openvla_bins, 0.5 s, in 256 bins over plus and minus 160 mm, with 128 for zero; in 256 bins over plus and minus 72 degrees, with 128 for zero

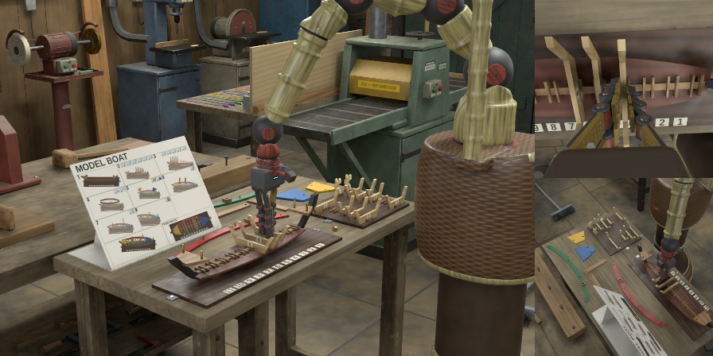R 3 137 2154, 1 95 30, 63 -24 74, 7. Camera 828, 0 -96 -29

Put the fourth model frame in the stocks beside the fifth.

128 135 130 128 128 128 1
